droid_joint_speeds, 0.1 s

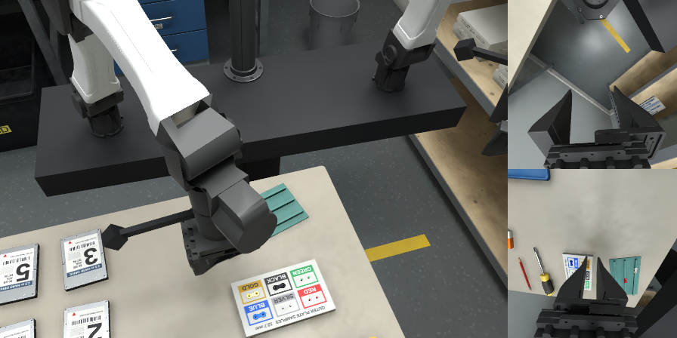R joints 26 23 93 58 90 -65, 418 -166 104, 10 5 -99, -99 -3 -10, 18. L joints -10 8 91 80 90 42, 340 320 198, 2 1 -100, -78 62 -1, 75. Camera 713 -149 726, -58 13 -80, 22 98 1

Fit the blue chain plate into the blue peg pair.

[-0.01, -0.05, 0.05, -0.03, -0.01, -0.04, 0.76, 0.00, 0.00, 0.00, 0.00, 0.00, 0.00, 0.00]
